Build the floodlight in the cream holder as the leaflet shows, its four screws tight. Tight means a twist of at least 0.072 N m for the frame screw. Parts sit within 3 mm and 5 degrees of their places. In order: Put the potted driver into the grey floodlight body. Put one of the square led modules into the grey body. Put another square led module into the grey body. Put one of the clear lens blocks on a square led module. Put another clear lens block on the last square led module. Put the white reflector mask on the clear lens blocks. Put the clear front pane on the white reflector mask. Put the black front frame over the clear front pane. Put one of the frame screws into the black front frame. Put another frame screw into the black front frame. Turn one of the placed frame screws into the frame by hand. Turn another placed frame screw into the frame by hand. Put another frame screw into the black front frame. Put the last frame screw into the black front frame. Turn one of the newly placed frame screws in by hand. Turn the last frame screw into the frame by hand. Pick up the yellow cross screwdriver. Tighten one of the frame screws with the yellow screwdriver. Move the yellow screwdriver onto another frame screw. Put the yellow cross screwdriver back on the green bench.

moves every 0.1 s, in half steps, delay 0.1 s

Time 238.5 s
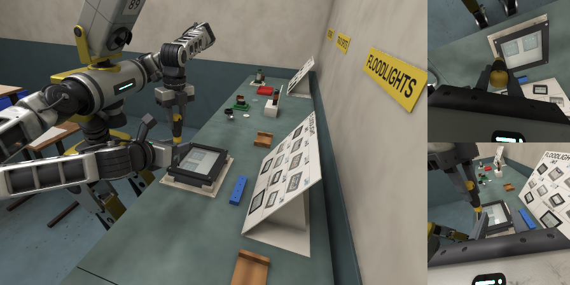C530 R479582388547528583588491453046e385565318 L474581414500600500574500567032e490519484

L521500492500464500500
L521500492500464500500
L521500492500464500500e493490496
L521500492499464497500
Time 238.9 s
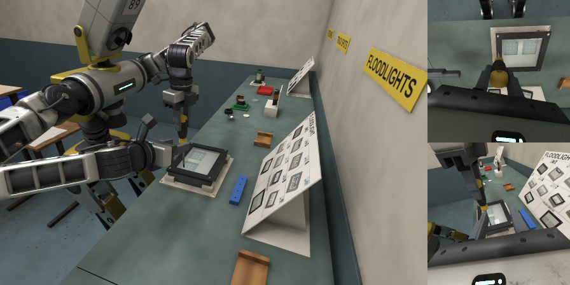C530 R479582388547528583588491453046e385565318 L479581413500600500553500585032e489519484

L521498492499464497500
L523500493500464500500
L523500493500464500500
L521500492500462500500
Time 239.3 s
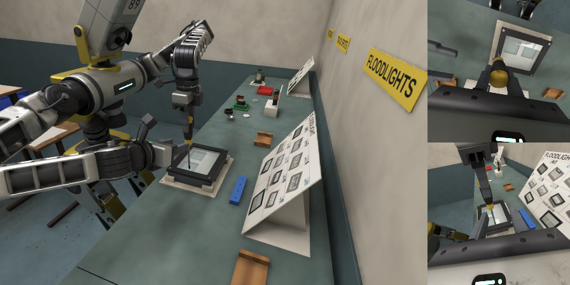C530 R479582388547528583588491453046e385565318 L484581411500600500527500596032e488518482

L521498492500462500500
L521500492500464500500
L521500492500464500500
L521500492500464500500e492494491
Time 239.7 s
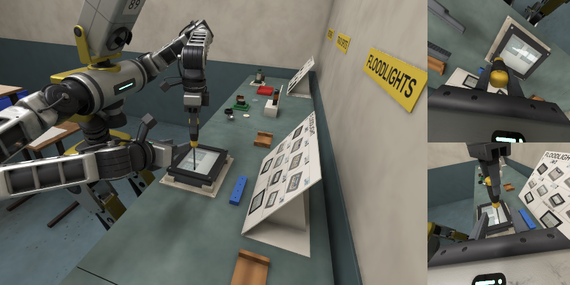C530 R479582388547528583588491453046e385565318 L489581409500600500498500600032e487518481

L521500492500464500500
L523500493499462497500
L523500493500462500500
L521498492500464500500
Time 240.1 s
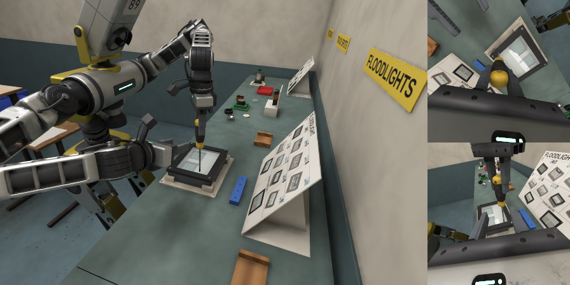C530 R479582388547528583588491453046e385565318 L494581408500600500470500595032e486517479

L521500492500464500500
L521500492500464500500
L519500493500466500500
L518500495501472498500
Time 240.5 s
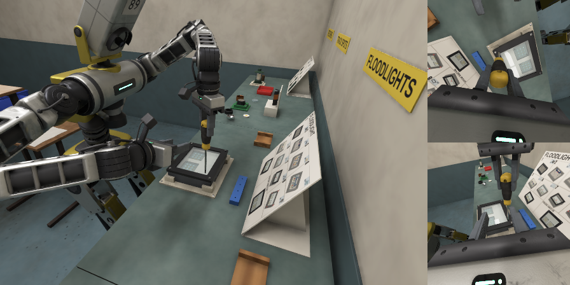C530 R479582388547528583588491453046e385565318 L499581406500600500444500583032e486518476

L514500496501480498500
L508500496500488500500
L503500499498494499500
L500500500
